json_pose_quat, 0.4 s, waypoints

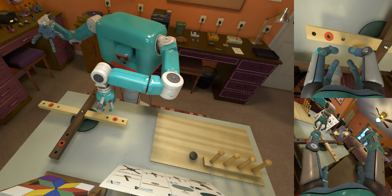R 372 -311 1114, 57 82 -7, 82 -57 -8, 126, tips 0 -73 123, 72 0 123, 0 72 123, -72 0 123. L 463 155 927, 1 0 -100, 96 -28 1, 36, tips 0 26 122, 24 0 122, 0 -24 122, -24 0 122. Base. Camera 802 525 1510, -63 -29 -72, -49 87 8
{"right": {"position": [0.372, -0.311, 1.114], "rotation": [0.341, -0.661, -0.312, -0.591], "gripper": 0.126, "thumb": [0.000, -0.073, 0.123], "index": [0.072, 0.000, 0.123], "middle": [0.000, 0.072, 0.123], "ring": [-0.072, 0.000, 0.123]}, "left": {"position": [0.463, 0.155, 0.927], "rotation": [0.002, 0.801, 0.598, 0.002], "gripper": 0.036, "thumb": [0.000, 0.026, 0.122], "index": [0.024, 0.000, 0.122], "middle": [0.000, -0.024, 0.122], "ring": [-0.024, 0.000, 0.122]}, "base": [0.000, 0.000, 0.000]}

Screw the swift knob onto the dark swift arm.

{"left": {"position": [0.447, 0.320, 0.928], "rotation": [-0.003, 0.732, 0.681, -0.002], "gripper": 0.045, "thumb": [0.000, 0.029, 0.123], "index": [0.029, 0.000, 0.123], "middle": [0.000, -0.029, 0.123], "ring": [-0.029, 0.000, 0.123]}}
